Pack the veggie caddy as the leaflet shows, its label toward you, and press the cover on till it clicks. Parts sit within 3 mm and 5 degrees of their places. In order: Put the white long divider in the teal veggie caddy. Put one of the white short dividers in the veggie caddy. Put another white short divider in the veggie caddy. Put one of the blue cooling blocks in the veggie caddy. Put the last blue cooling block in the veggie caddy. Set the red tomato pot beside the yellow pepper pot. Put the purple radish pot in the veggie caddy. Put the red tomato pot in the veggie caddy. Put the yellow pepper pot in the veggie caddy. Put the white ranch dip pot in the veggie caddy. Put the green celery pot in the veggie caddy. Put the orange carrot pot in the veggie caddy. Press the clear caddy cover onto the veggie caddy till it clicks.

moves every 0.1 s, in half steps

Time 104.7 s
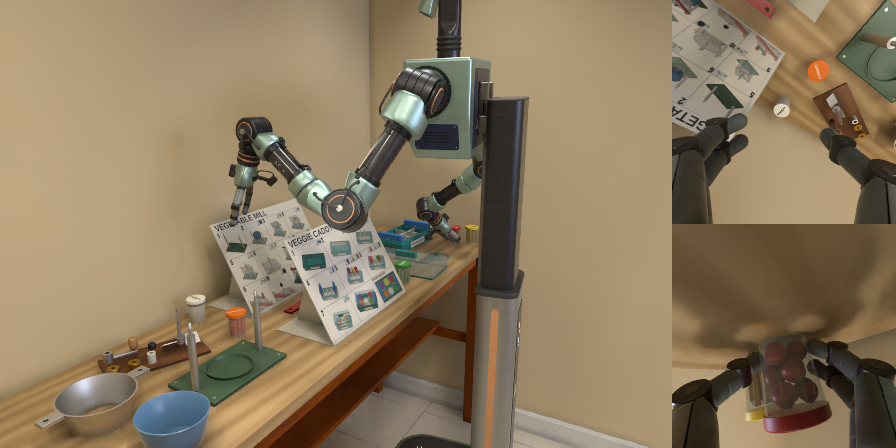C515 R622660777559566546451484586041t500471644i512529645m488531646e634571710 L435584594473595514494513401071t500544645i512456647m488456647e506573552

hold
Rt500517495i500487497m500485497
Rt500503500i500498500m500497500
Rt500499500i500501500m500501500
Rt500498500i500502500m500502500
Rt500497500i500503500m500503500
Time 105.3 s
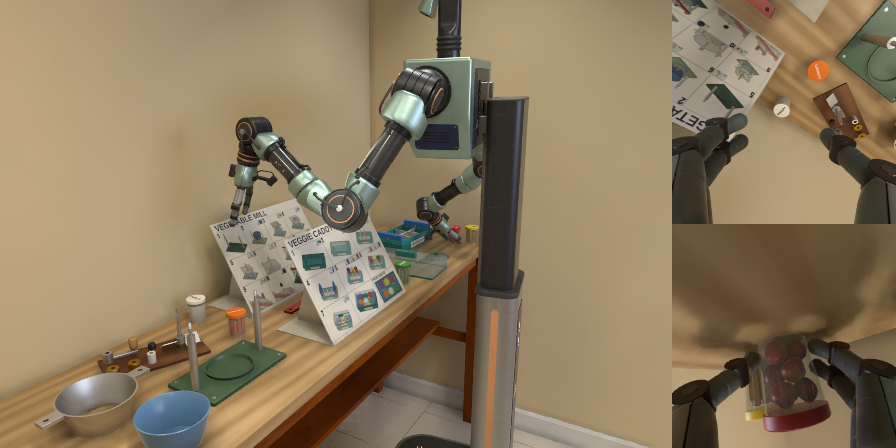C515 R622660777559566546451484586046t500469645i512531646m488533647e634571710 L434584595473595514494513401071t500544645i512456647m488456647e506573552

Rt500494500i500506500m500506500
Rt500485500i500514500m500513499
Rt500487501i500512501m500510500
hold
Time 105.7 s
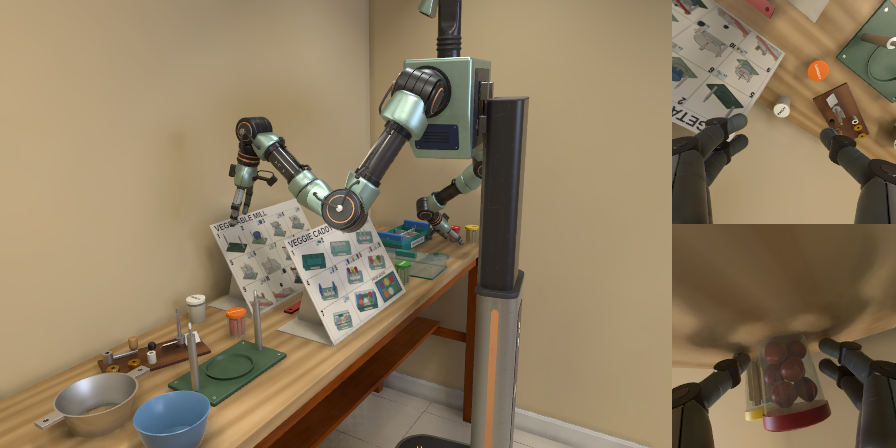C515 R622660777559566546451484586069t500457645i512543646m488544646e634571710 L435584594473595514494513401071t500544645i512456647m488456647e506573552

Rt500495500
Rt500496500
Rt500496500
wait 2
R504498499
Rt500497500
R502488499t500497500
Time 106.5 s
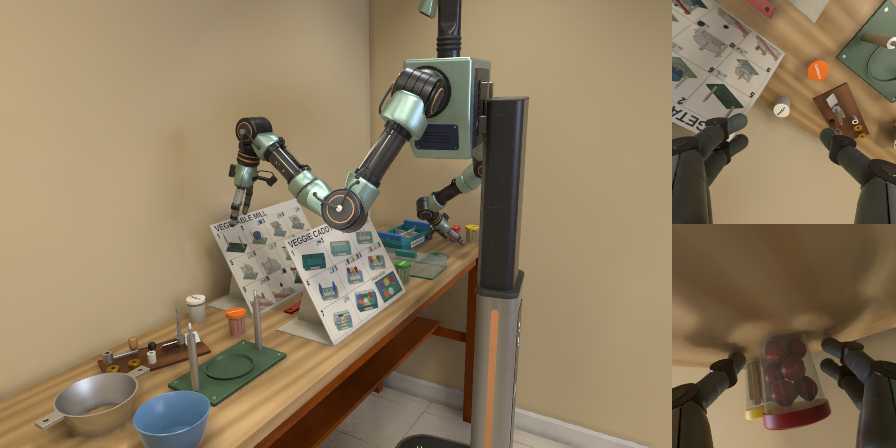C515 R622660777559566546451485586074t500453646i512545647m488544647e634570710 L434584594473595514494513401071t500544645i512456647m488456647e506573552

R499464498
R502440499t500501500
R504422500t500502500
R502420499
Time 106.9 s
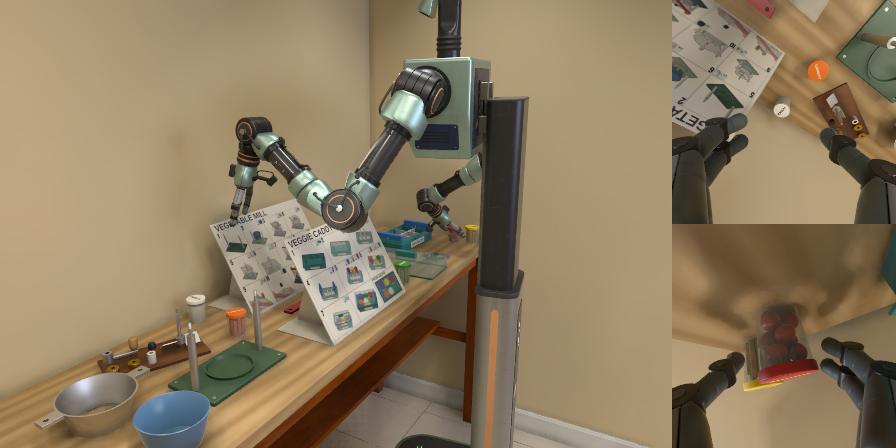C515 R622650777559567546451484586075t500452646i512545647m488545647e641563715 L434584595473595514494513401071t500544645i512456647m488456647e506573552

R501428497
R501448497t500501500
R502472499
hold
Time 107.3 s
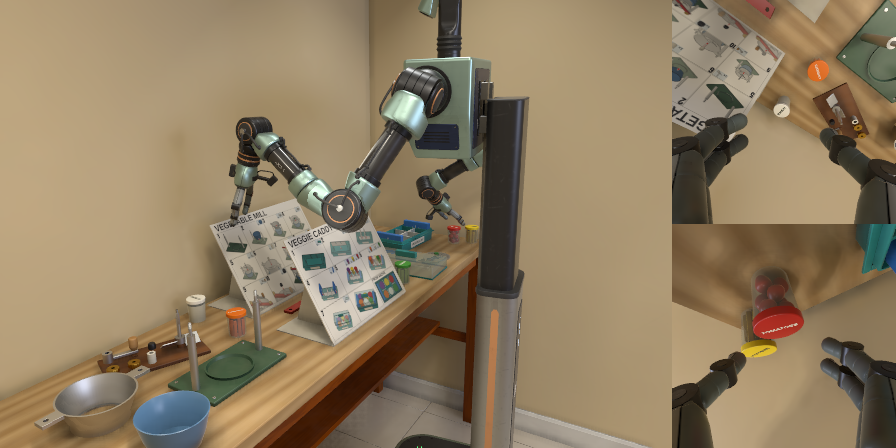C515 R622639777559567546451484586074t500453646i512545647m488545647e645553722 L435584595473595514494513401071t500544645i512456647m488456647e506573552

hold
R474494499495502504500t500501500i500499500m500499500
R445488496490502508500t500503500i500497500m500497500
R409480492486502514500t500501500i500500499m500499500
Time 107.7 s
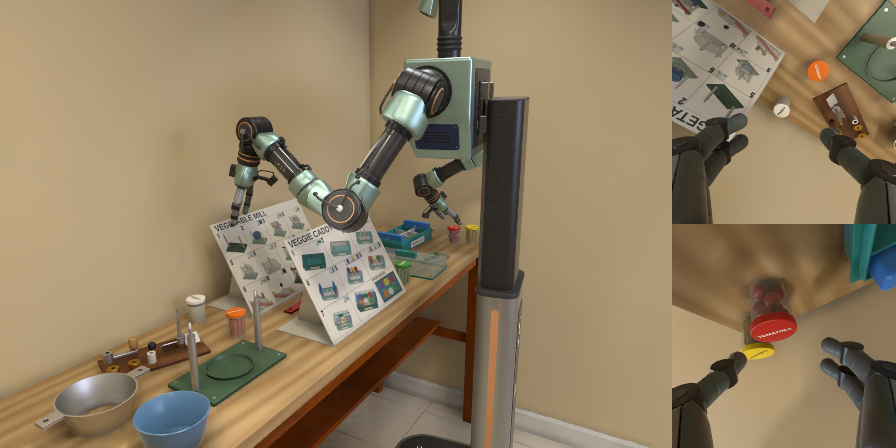C515 R617638777558570543452486587072t500454646i512544647m488544647e643554723 L435583594473595514494513401071t500544645i512456647m488456647e506573552

R386478484482502520500i500500499
R373478477481504522500i500501500m500501500
R367482468480504525500
R370488465482504526500
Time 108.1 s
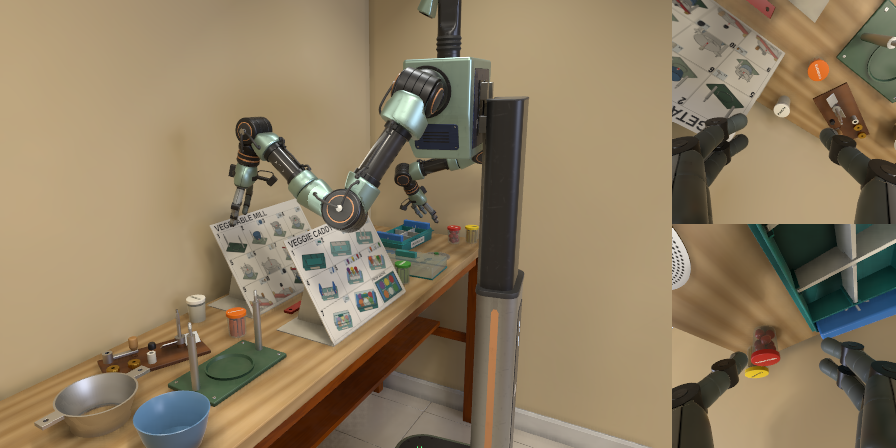C515 R592634772547582532456491589071t500455646i512544646m488543647e634560724 L434584595473595514494513401071t500544645i512456647m488456647e506573552

R368492464482504526500
R368498465485506527500
R367502468487506527500
R369506472490506523500
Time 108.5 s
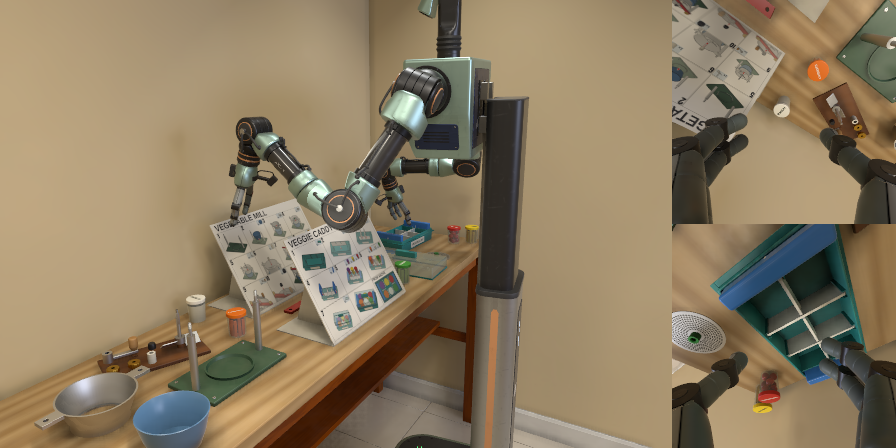C515 R564634765532593520461494592072t500455646i512544647m488544647e617571719 L435584595473595514494513401071t500544645i512456647m488456647e506573552

R366506475490506523500
R368504474489506521500
R367502472491504521500
R366500471492502518500
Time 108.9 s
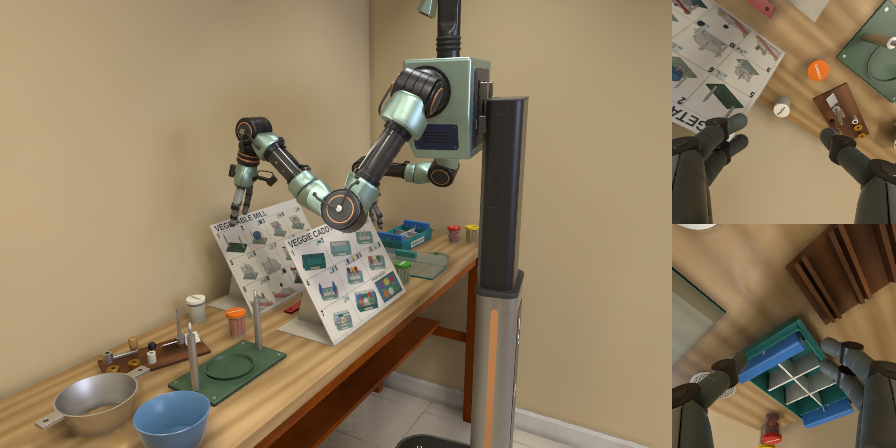C515 R536636759519598511466496594072t500455646i512544647m488544647e595578713 L434584595473595514494513401071t500544645i512456647m488456647e506574552

R368496470492500518500
R369490467491496516500
R366484464493494516500
R371480460494492513500
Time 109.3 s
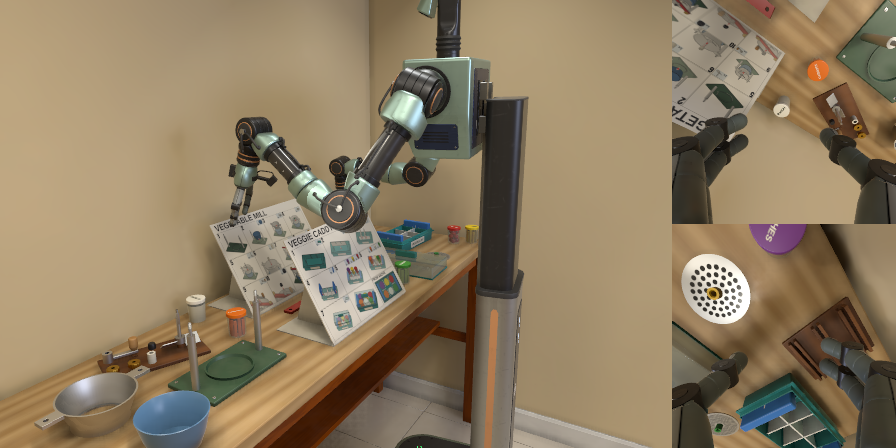C515 R508635752508600505464498593072t500455646i512544647m488544647e573575708 L434584594473595514494513401071t500544645i512456647m488456647e506574552

R374480457494492513500
R395500462495490510500
R416522466497490508500
R455542479498494505500
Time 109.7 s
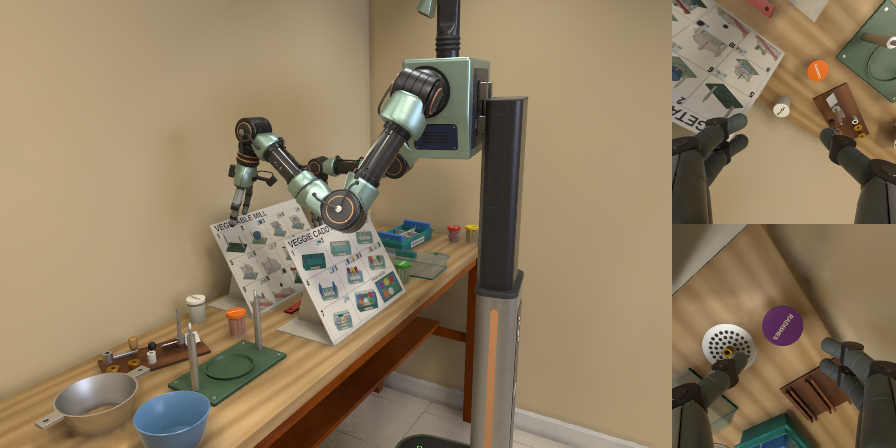C515 R485635744501600502458499591072t500455646i512544647m488544647e554567705 L434584594473595514494513401071t500544645i512456647m488456647e506574552

R486544492
R504530500
R504510500
hold
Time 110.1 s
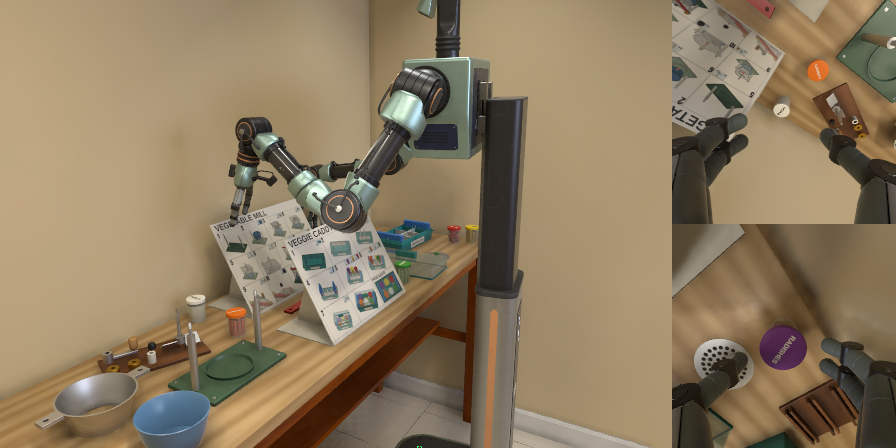C515 R483641743500600501457499590072t500455646i512544647m488544647e551565704 L434584594473595514494513401071t500544645i512456647m488456647e506574552

hold
R504512499t500503500i500497500m500497500
R506526498t500508500i500494500m500494500
R505532496t500503500i500497500m500497500
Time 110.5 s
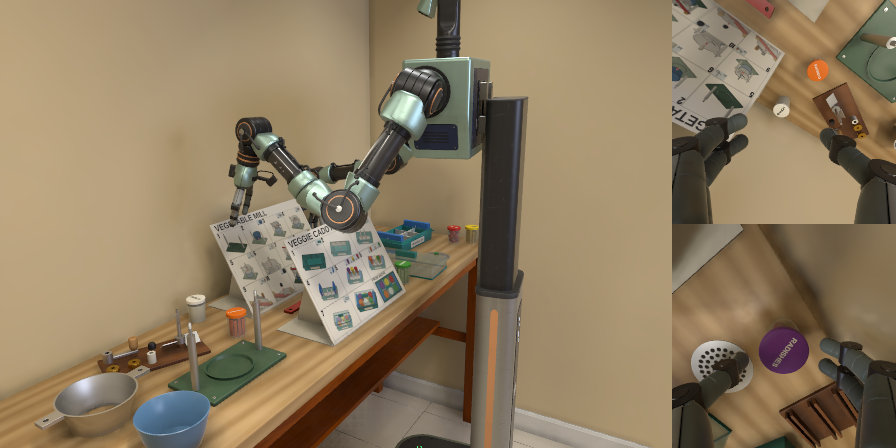C515 R483644742500600501458499591067t500458646i512542647m488541647e551564705 L434584594473595514494513401071t500544645i512456647m488456647e506574552

R503526497t500510499i500492499m500492499
R504514499t500498500i500501500m500501500
R504504499i500501500
hold
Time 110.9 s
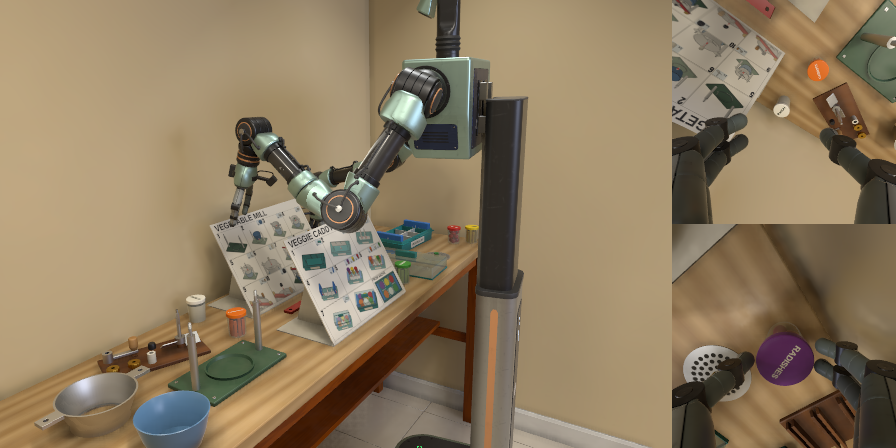C515 R483648742500600501457499591061t500460645i512539646m488539647e549563705 L434584594473595514494513401071t500544645i512456647m488456647e506573552

Rt500498500
R504496499
hold
Rt500505500i500495500m500495500
hold
Rt500505500i500495500m500495500
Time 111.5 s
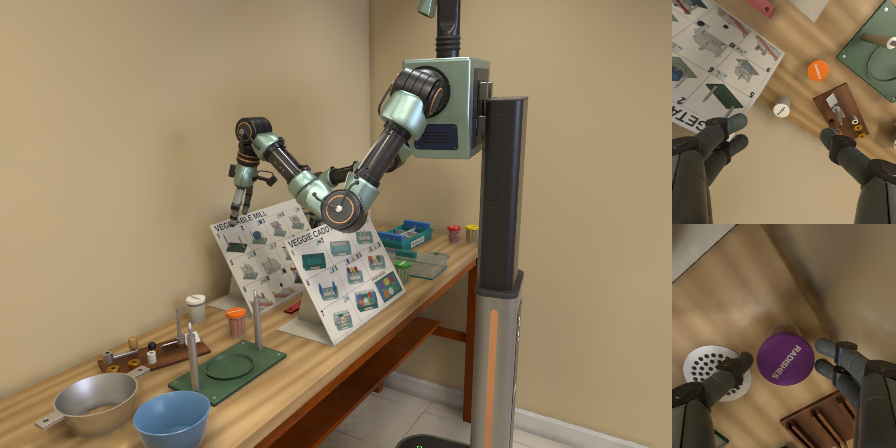C515 R483648742500600501458499591058t500462646i512537646m488538647e549563705 L434584594473595514494513401071t500544645i512456647m488456647e506574552

Rt500505500i500495500m500495500
Rt500505500i500495500m500495500
Rt500505500i500495500m500495500
Rt500501500i500499500m500499500
Rt500511498i500492499m500492499
Rt500523493i500484496m500483496
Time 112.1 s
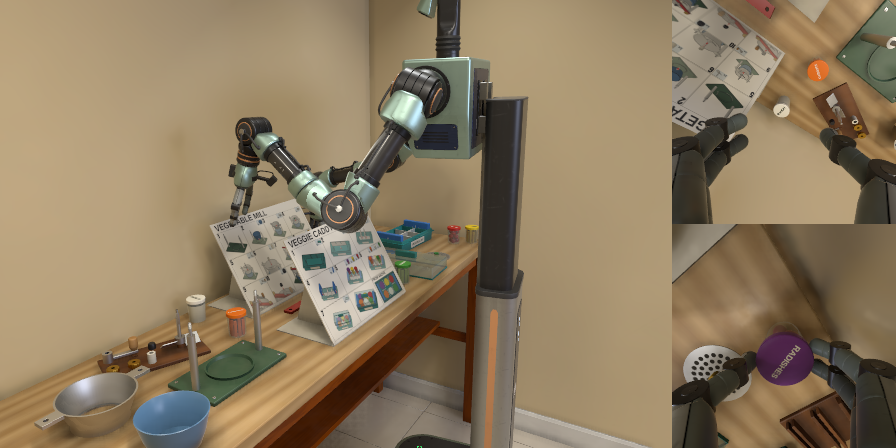C515 R483648742500600501458499591048t500467646i512532647m488533647e549563705 L434584594473595514494513401071t500544645i512456647m488456647e506573552

Rt500531488i500476493m500476493
R504484499t500530489
R504458499t500530489i500475493m500475493
R518438512497502503500
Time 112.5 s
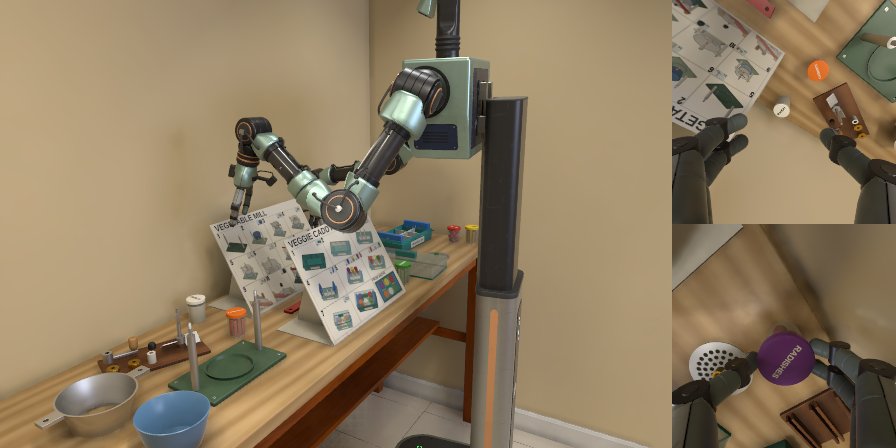C515 R483643742499600501458499591046t500469645i512532646m488532647e551565704 L434584594473595514494513401071t500544645i512456647m488456647e506574552

R545434534491506505500
R575442561490508508500
R595450579489506511500
R606454585494500511500
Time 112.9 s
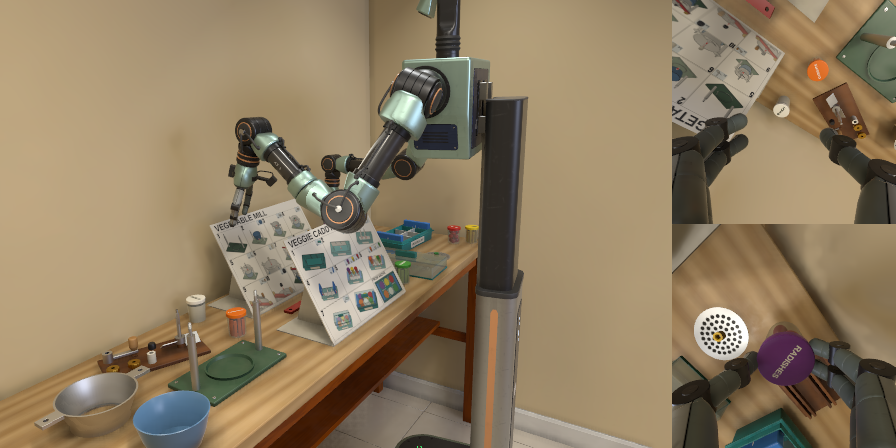C515 R498632755493600495461502592046t500469645i512532646m488532647e566570712 L434584594473595514494513401071t500544645i512456647m488456647e506573552

R608450578498494511500
R609448565505490507500
R616446556510484503500
R623456540510480498500
